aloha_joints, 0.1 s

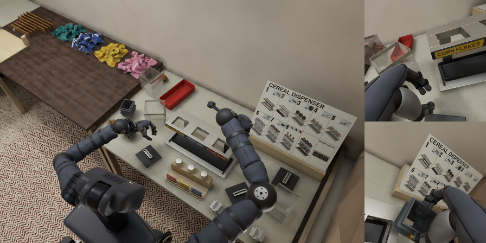R joints 108 24 -95 79 70 -85 72, 662 -121 312, 0 -1 -100, 95 -31 0, 55, tips 15 13 124, 23 82 125, 6 84 125, -10 43 56, -22 42 51. L joints 19 58 -17 116 51 -66 48, 534 295 119, 9 -34 -94, -99 -16 -4, 21, tips 15 -29 124, 23 -64 125, 6 -65 125, -10 -40 66, -22 -39 60. Torso joints 613. Base. Camera -66 -384 1337, 49 38 -78, 57 -82 -5
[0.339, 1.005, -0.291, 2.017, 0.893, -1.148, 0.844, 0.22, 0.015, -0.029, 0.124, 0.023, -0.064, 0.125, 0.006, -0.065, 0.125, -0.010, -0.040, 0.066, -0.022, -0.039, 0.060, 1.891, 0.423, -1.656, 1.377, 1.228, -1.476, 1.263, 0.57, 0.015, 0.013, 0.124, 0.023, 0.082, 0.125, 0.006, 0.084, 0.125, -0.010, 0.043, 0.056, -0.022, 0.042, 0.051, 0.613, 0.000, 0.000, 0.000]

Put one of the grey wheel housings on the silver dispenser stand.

[0.338, 1.005, -0.291, 2.018, 0.892, -1.147, 0.844, 0.22, 0.014, -0.028, 0.124, 0.024, -0.065, 0.125, 0.006, -0.065, 0.125, -0.010, -0.040, 0.066, -0.022, -0.039, 0.060, 1.891, 0.399, -1.650, 1.400, 1.261, -1.403, 1.179, 0.42, 0.016, 0.035, 0.120, 0.023, 0.072, 0.124, 0.006, 0.071, 0.122, -0.011, 0.043, 0.055, -0.022, 0.042, 0.050, 0.614, 0.000, 0.000, 0.000]
